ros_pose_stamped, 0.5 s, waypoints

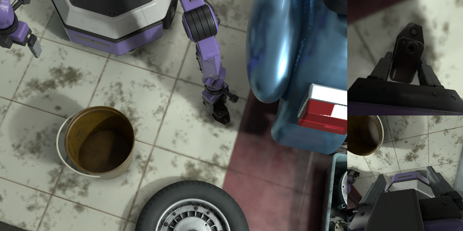R 521 -49 530, 0 0 -100, 0 -100 0, 94. L 321 537 30, 12 19 -97, 85 -53 0, 58. Camera 966 535 1693, -31 -8 -95, -31 95 2
right_pose: {position: {x: 0.5210, y: -0.0490, z: 0.5300}, orientation: {x: -1.000, y: 0.000, z: 0.000, w: 0.000}}
right_gripper: {position: 0.0940}
left_pose: {position: {x: 0.3214, y: 0.5370, z: 0.0298}, orientation: {x: -0.868, y: -0.484, z: -0.099, w: 0.055}}
left_gripper: {position: 0.0576}

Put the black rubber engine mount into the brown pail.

right_pose: {position: {x: 0.5212, y: -0.0492, z: 0.5298}, orientation: {x: -1.000, y: 0.000, z: 0.000, w: 0.000}}
left_pose: {position: {x: 0.3240, y: 0.5347, z: 0.0620}, orientation: {x: -0.870, y: -0.480, z: -0.098, w: 0.055}}
left_gripper: {position: 0.0475}
